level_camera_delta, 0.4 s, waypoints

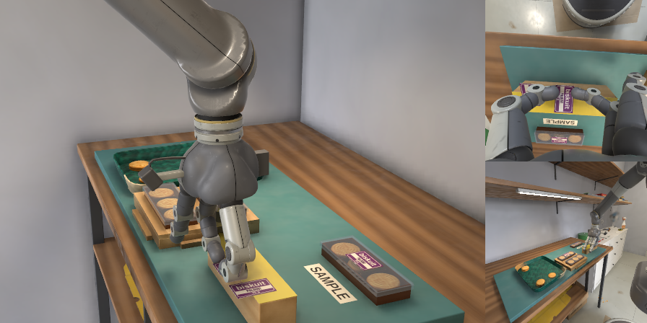R -27 398 731, 1 100 -2, -36 3 93, 20, tips 0 -24 158, 30 113 167, 0 19 160, -30 111 167. Base. Camera 467, 0 33 95, 100 0 0

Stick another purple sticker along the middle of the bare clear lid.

R500497500500500500485t500502499i500505496m500498499r500500500
